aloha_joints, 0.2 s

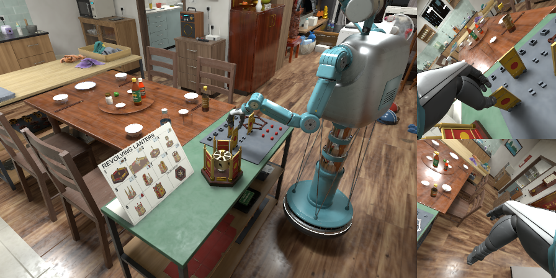R joints 121 21 -60 83 77 -115 57, 460 -109 691, 0 0 -100, 100 0 0, 96, tips 15 -12 123, 21 106 124, 4 106 125. L joints -3 17 41 107 29 -74 -16, 363 522 161, 5 2 -100, -95 -30 -5, 25, tips 15 -27 124, 21 -67 125, 4 -67 125. Torso joints 404. Base. Camera -550 1433 927, 65 -51 -55, -62 -79 0
[-0.056, 0.297, 0.714, 1.874, 0.513, -1.287, -0.275, 0.26, 0.015, -0.027, 0.124, 0.021, -0.067, 0.125, 0.004, -0.067, 0.125, 2.109, 0.360, -1.043, 1.455, 1.342, -2.009, 1.001, 1.00, 0.015, -0.012, 0.123, 0.021, 0.106, 0.124, 0.004, 0.106, 0.125, 0.404, 0.000, 0.000, 0.000]

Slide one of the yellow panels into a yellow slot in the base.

[-0.061, 0.282, 0.704, 1.834, 0.508, -1.236, -0.294, 0.17, 0.015, -0.032, 0.124, 0.021, -0.063, 0.125, 0.004, -0.063, 0.125, 2.109, 0.360, -1.043, 1.455, 1.342, -2.009, 1.001, 1.00, 0.015, -0.012, 0.123, 0.021, 0.106, 0.124, 0.004, 0.106, 0.125, 0.404, 0.000, 0.000, 0.000]
